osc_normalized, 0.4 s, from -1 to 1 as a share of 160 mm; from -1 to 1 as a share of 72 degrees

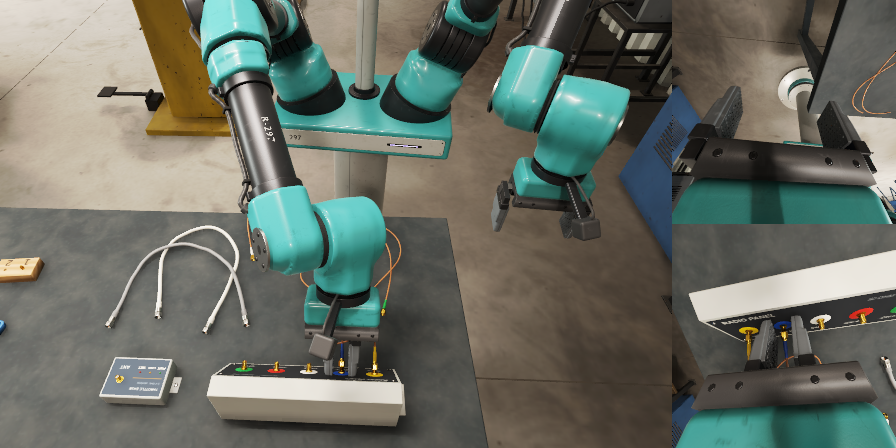R 798 46 78, 45 3 -89, 9 -100 1, 20. L 566 314 149, 0 0 -100, 0 -100 0, 94. Camera 1048 82 633, -67 -10 -74, -14 99 -1

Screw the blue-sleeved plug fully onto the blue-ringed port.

[-0.023, -0.005, -0.042, 0.021, -0.181, 0.004, 0.57, 0.000, 0.000, 0.000, 0.000, 0.000, 0.000, -1.00]
